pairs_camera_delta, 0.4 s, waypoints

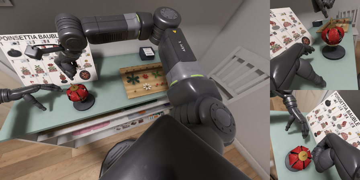R -294 -57 420, -7 70 71, -88 -38 29, 0, tips 21 44 80, 17 48 125, 6 43 74, -10 40 66, -23 39 59. L -443 49 482, 47 53 70, -48 82 -30, 96, tips 15 12 123, 21 -106 124, 4 -106 125, -13 -107 122, -28 -104 102. Base. Head -43 49. Camera 1307, 7 -60 -80

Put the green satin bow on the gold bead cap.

R: position x=-1 y=-16 z=+50 rotation rx=-10.0 ry=+11.8 rz=+3.9 thumb thumb_x=+0 thumb_y=+0 thumb_z=+0 index index_x=+0 index_y=+0 index_z=+0 middle middle_x=+0 middle_y=-1 middle_z=+1 ring ring_x=+0 ring_y=+0 ring_z=+0 little little_x=+0 little_y=+0 little_z=+0 | L: position x=+0 y=+0 z=+0 | base forward=+0 left=+0 turn_left=+0.0
